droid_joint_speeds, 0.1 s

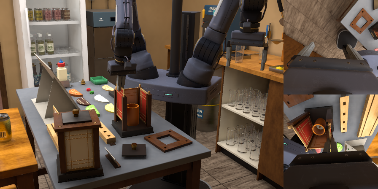R joints -41 42 -18 99 -13 62 -16, 407 -63 200, -14 -18 -97, 77 -63 1, 2. L joints 3 -4 -22 102 -20 74 -21, 321 422 338, 0 0 -100, 0 -100 0, 110. Torso joints 581. Base. Camera 1488 630 584, -84 -46 -31, -48 88 1

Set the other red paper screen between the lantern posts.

[0.07, 0.17, 0.01, 0.07, -0.01, -0.25, 0.02, 1.00, 0.00, 0.00, 0.00, 0.00, 0.00, 0.00, 0.00, 0.00, 0.000, 0.000, 0.000, 0.00]
